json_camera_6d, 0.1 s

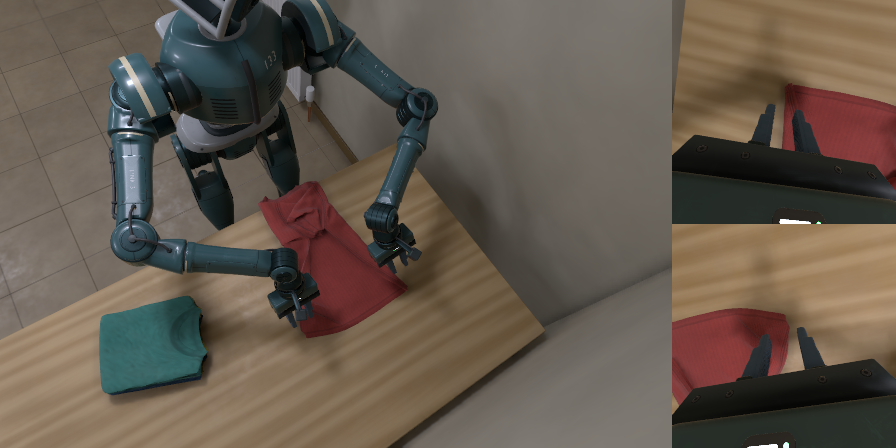R -87 232 1133, 12 69 72, -84 46 -30, 36. L 164 108 1201, 29 58 76, -83 55 -10, 26. Base. Camera 2010, 8 -43 -90
{"right": {"position": [-0.087, 0.232, 1.133], "rotation": [0.535, 0.565, -0.629, -0.836, 0.460, -0.298], "gripper": 0.036}, "left": {"position": [0.164, 0.108, 1.201], "rotation": [0.477, 0.603, -0.639, -0.830, 0.548, -0.102], "gripper": 0.026}, "base": [0.000, 0.000, 0.000]}

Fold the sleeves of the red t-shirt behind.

{"right": {"position": [-0.085, 0.237, 1.139], "rotation": [0.539, 0.556, -0.632, -0.832, 0.469, -0.297], "gripper": 0.036}, "left": {"position": [0.159, 0.120, 1.205], "rotation": [0.437, 0.636, -0.636, -0.811, 0.585, 0.027], "gripper": 0.026}, "base": [0.000, 0.000, -0.001]}
